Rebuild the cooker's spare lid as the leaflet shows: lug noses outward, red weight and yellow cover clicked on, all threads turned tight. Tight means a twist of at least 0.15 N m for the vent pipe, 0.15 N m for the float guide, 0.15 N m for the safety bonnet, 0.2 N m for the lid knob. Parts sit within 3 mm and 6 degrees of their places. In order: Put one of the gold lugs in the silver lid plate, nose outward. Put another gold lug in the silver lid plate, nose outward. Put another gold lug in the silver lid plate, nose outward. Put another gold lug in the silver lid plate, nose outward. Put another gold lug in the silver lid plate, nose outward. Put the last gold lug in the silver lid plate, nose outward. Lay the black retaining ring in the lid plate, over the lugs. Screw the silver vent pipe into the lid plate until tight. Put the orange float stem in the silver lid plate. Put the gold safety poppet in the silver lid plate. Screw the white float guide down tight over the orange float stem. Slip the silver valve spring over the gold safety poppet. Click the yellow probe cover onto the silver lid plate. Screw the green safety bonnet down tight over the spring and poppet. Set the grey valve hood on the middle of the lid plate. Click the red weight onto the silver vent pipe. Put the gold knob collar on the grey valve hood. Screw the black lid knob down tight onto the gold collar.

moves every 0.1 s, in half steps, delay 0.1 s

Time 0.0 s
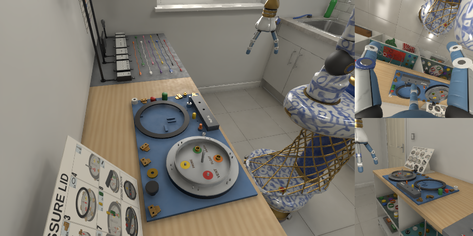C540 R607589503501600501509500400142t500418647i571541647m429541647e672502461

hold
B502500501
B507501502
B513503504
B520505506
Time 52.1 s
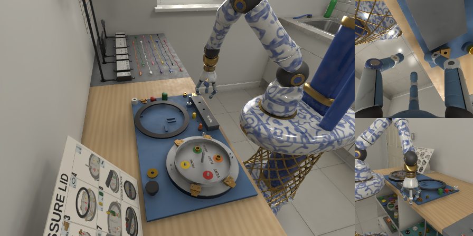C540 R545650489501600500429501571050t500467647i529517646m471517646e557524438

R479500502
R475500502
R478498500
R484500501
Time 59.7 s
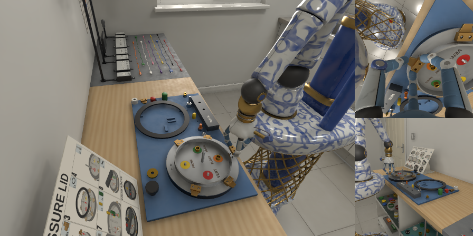C540 R558638378500600500403500476032t500479645i523511646m477510646e601508399

R498504498
R498508498
R498514498
R500518500
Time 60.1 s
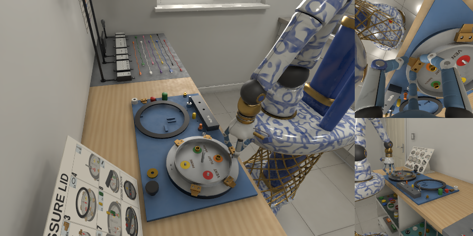C540 R558639378500600500403500476032t500479645i523511646m477510646e600509398

R500514502
R497508504
R500506500
R505506495
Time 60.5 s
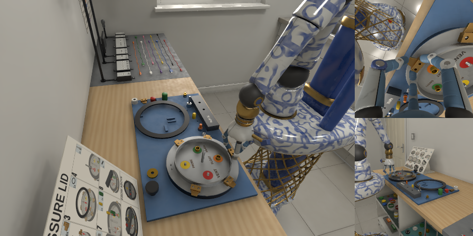C540 R558642378500600500403500476032t500479645i523511646m477510646e598510396

R503504496
R500504502
hold
Rt500499500i495499498m506500498
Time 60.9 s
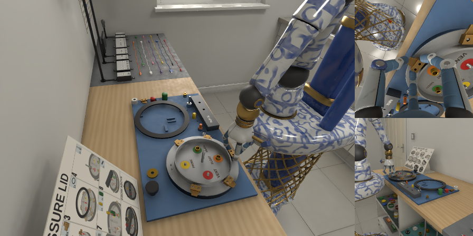C540 R558643378500600500403500476032t500479645i522510646m477510646e598511395

Rm507500498
Ri494499498
R498500500t500501500m507499498
R498504500t500499500i495500498m505500498
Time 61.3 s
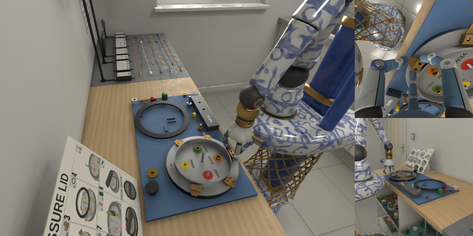C540 R558643378500600500403500476032t500478645i523510645m477511646e597511395

R500508500t500494501i500503500m500503500
R502508500t500490502i504506501m496505501
Rt500491502i505506501m495506501
R504500501t500494501i505505501m495505501
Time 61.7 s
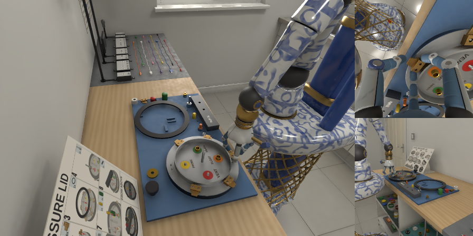C540 R558645378500600500403500476041t500471646i525514646m475514646e597511394

R504498501
R504496503i501501500m499501500
R502494502
R502482500
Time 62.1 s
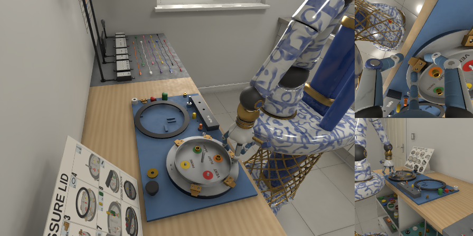C540 R559644378500600499403500476050t500467647i529517647m471517647e597511394

R502470500
R497466506
R490470510
R480474523502498500500
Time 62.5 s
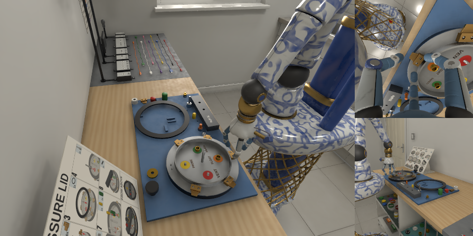C540 R559639378500600499403500476050t500467647i528517646m472517647e600508399

R467478537
R452482552500498500500
R439488566500496500500
R426490580502494500500
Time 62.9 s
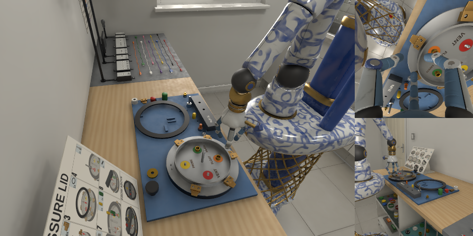C540 R552634386500600500403500474050t500467647i528517646m472517647e599507404

R419492589502494500500e457510502
R415496594
R413498598502496502500
R413500598502494502500
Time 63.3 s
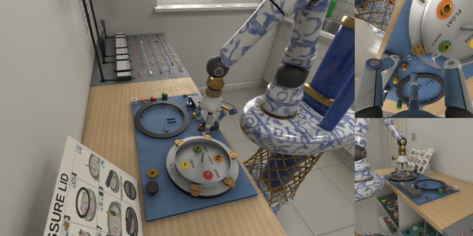C540 R533632407501600500404501471050t500467647i528517646m472517647e590509406

R413502596502494502500
R413504596502496502500
R413504596502496502500
R413506598500496502500e424542527
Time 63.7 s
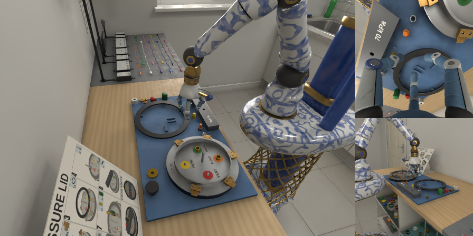C540 R515633428501600500406501467050t500467647i528517646m472517647e574514409

R413508596500494502500
R411510595502494502500
R411510595502496502500
R413512596502496502500
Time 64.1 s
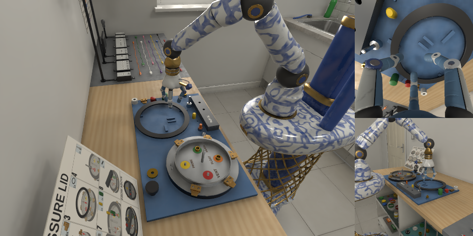C540 R496635449501600500407501463050t500467647i528517646m472517647e558524417

R413516596502494502500
R419516589
R426516580499496504500
R439514566499496504500
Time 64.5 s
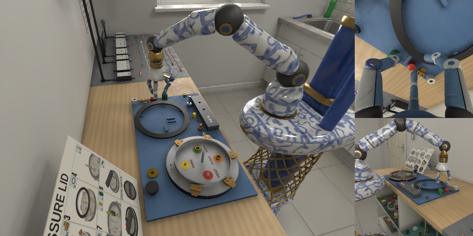C540 R478638469501600500409501460050t500467647i528517646m472517647e544540430

R450512552
R465510534502498502500
R478510522
R488506510
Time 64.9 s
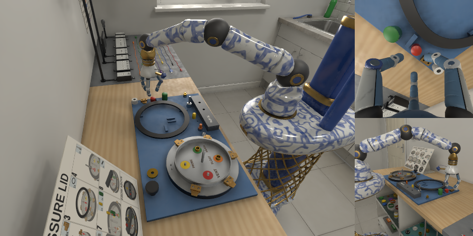C540 R469640480501600500409501458050t500467647i528517646m472517647e537553441

hold
hold
hold
hold
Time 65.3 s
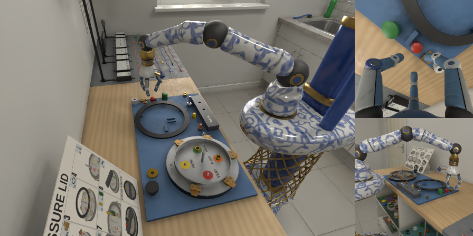C540 R468641480500600500409500458050t500467647i528517646m472517647e537555442

hold
R498498500
hold
R500500500
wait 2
Rt500496500i504502500m496502500
Rt500490500i509504500m491505500
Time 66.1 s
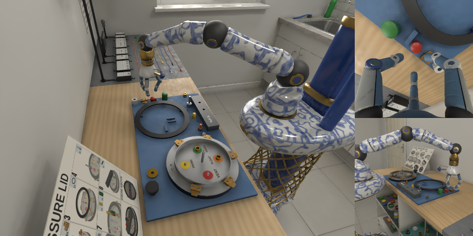C540 R468641480500600500409500458050t500467647i528517646m472517647e537555442

Ri508504500
hold
hold
Rm499500500
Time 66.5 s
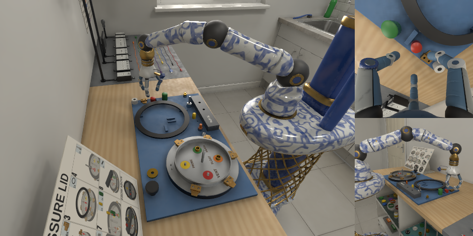C540 R468641480500600500409500458069t500457647i536521646m463522647e537555442

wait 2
R502504502
R501510504
R501520504
R500530502
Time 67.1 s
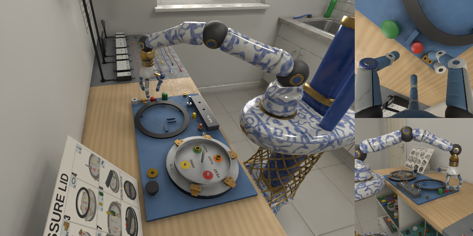C540 R468642481500600500409500458069t500457647i537521646m463521647e537556443

R500530500
R500526500e493516495
R502524500
R500520500
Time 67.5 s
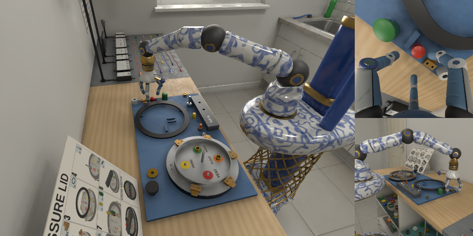C540 R468649481500600500409500458069t500457647i537521646m463521647e535559443

R496510499
R490502498
R482500497
R478500498
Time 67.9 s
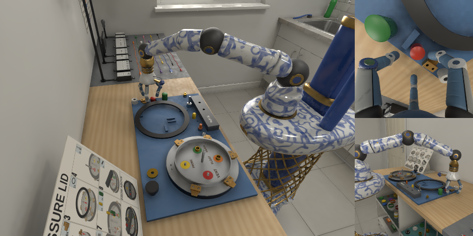C540 R467651481500600500409500458069t500457647i537521646m463521647e535562443

R476500498
R478500498
R482500497
R486500497i500501500
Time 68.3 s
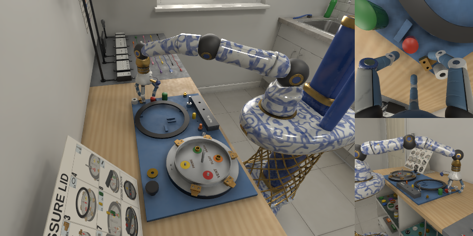C540 R462651480500600500409501458069t500457647i537521646m463521647e533568445

R490500498
R492498501
R498496502
R504494501
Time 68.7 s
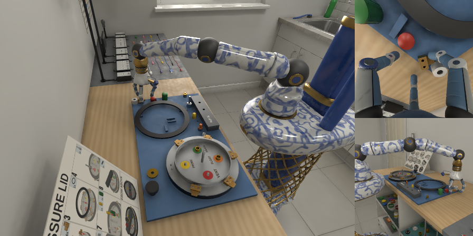C540 R460651480500600500409500458070t500457647i537521646m463521647e533572447

R504486499
R502478500
R500460500
R500444500
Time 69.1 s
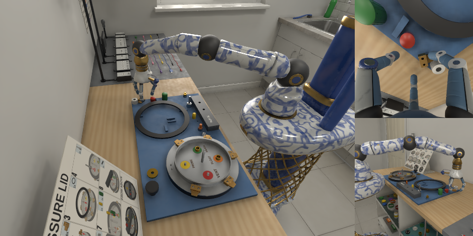C540 R461647480500600500409500458070t500457647i537522646m463521647e533569446

R500436500
R500434500
R502436500
R502438500
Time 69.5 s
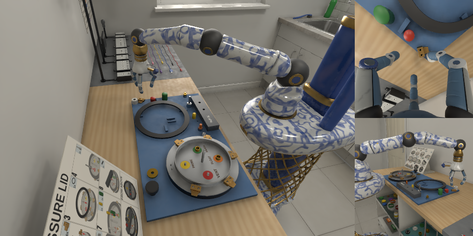C540 R460633480500600500409500458070t500457647i537522646m463521647e535564447

R500454500
R500472500
R500488500
hold
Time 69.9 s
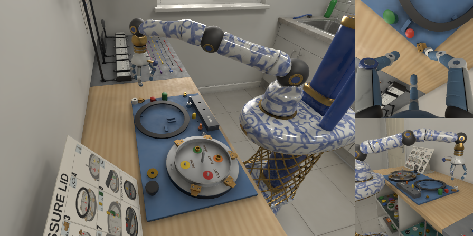C540 R461625480500600500409500458070t500457647i537522646m463521647e536562448

hold
hold
hold
B500497500
B500488500
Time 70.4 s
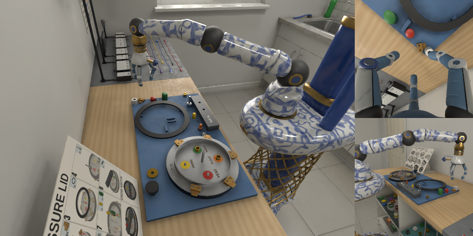C540 R461625480500600500409500458070t500457647i537522646m463521647e536562448

B500476501
B500465501
B500458501
B501455501
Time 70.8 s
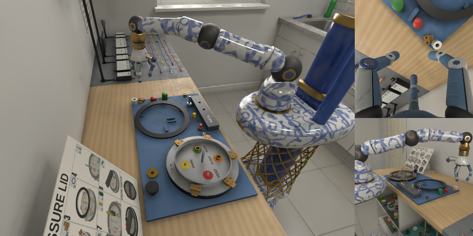C540 R458625491500600500409500458070t500457647i537522646m463521647e533562457

B501455501
B500460501
B500469501
B500480501
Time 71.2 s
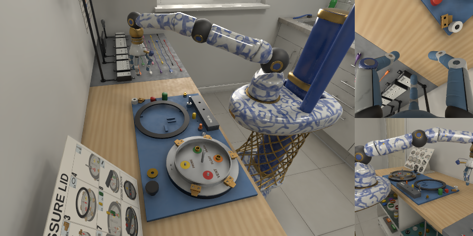C540 R453625508500600500410500457070t500457647i537522646m463521647e529562475

hold
hold
hold
hold
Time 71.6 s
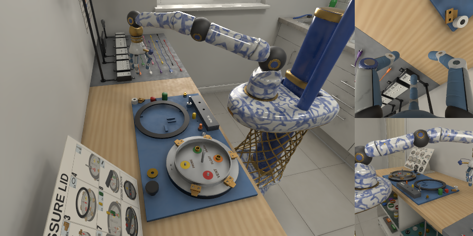C540 R452625511500600500410500457070t500457647i537522646m463521647e527562480

hold
hold
hold
hold
R501508492500502500500t500504500i497498500m503498500
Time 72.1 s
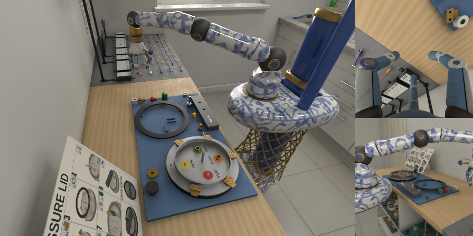C540 R452625511500600500410500457070t500457647i537522646m463521647e527562480

R502518480500504500500t500505500i492495500m504498500
R503524460500508500500t500505500i496498500m504498500
R507530442500510500500t500505500i496498500m504498500
R508534422500514500500t500505500i497498500m504498500
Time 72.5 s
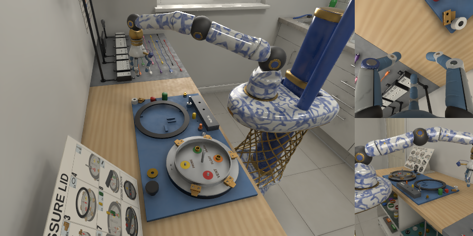C540 R452627508500600500409500459062t500461647i533519646m465520647e528559475

R509536408500518500500t500504500m504497500
R510538402500520500500t500503499i496498499m504498499
R510538404500520500500t500510497i488493496m512493496
R509536416500516500500t500502500i498499500m503499500
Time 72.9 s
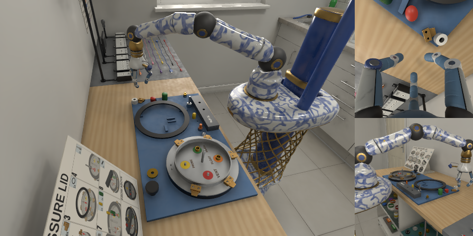C540 R454636488500600500404500472052t500466646i529517646m470517646e529552461

R506532434500512500500t500498501i502501501m498501501
R504526456498508500500m495503502
R503520472498506500500
R503510486
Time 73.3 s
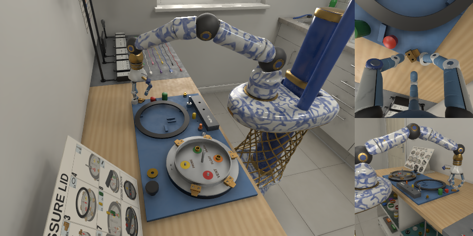C540 R455643474500600501402500481046t500468646i526515646m473516646e529552452

R501502496
hold
hold
hold
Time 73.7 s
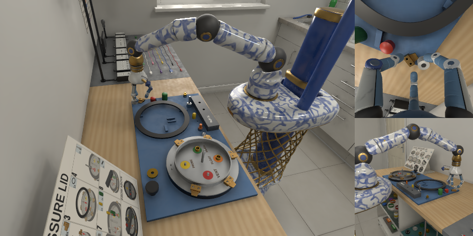C540 R456645472500600500402500483049t500467647i528516646m472517646e529552451

hold
hold
R500500502
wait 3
R502504500500498500500
R504510501
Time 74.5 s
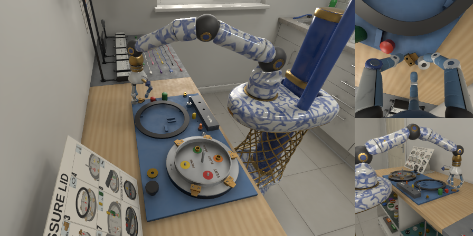C540 R456645472500600500402500483049t500467647i528516646m472517646e529552451

R502518500
R500524500e493516493
R500524500
R500520498
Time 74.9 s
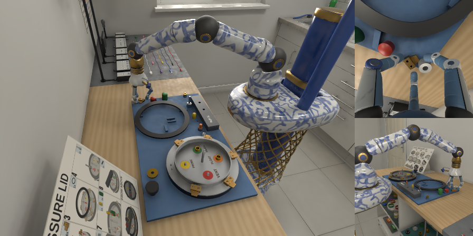C540 R456648472500600500402500482049t500467647i528516646m472517646e529554451

R500510500
hold
hold
Rt500503500i498499500m502499500
Rt500508500i493496500m507496500
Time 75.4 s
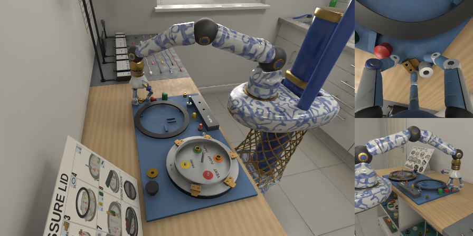C540 R456651472500600500402500482049t500467647i528516646m472517646e528556450

Rt500501500i499499500m501499500
Rt500504498i494497498m506496498
Rt500507498i491495497m509494497
Rm509495497
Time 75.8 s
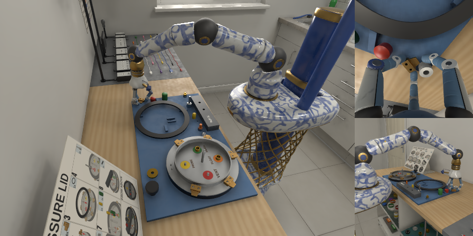C540 R456651472500600500402500482041t500471646i524514646m475514646e528556450

R502498500i495497499
R500486500m505494498
R500472500m504493498
R500462500m504492498
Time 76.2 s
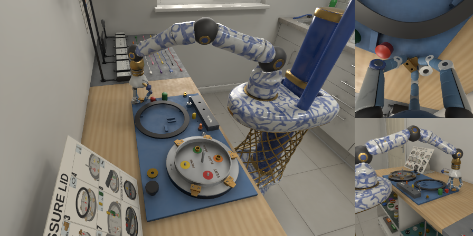C540 R456649472500600500402500482031t500474646i516510644m479515646e528555450

R500458500
R504462491500502498500
R508468479500504498500
R516474458500510500500
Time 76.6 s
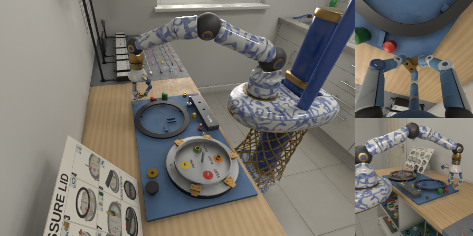C540 R457641471500600500401500483031t500474646i516510644m478514646e530551450

R524478435500516500500
R532480412500522500500
R540484395500526498500
R544488384500530498500e542476426
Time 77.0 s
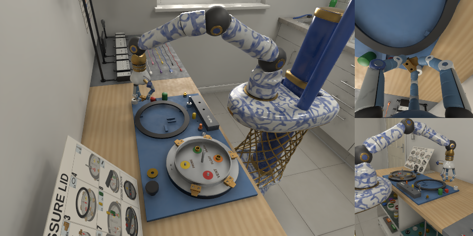C540 R462636455499600500400499496031t500474646i516510644m478514646e536544441

R545492380500532498500e544482427
R545496380498532498500e545486433
R545496380498530500500e544490437
R547498380500530498500e544498437
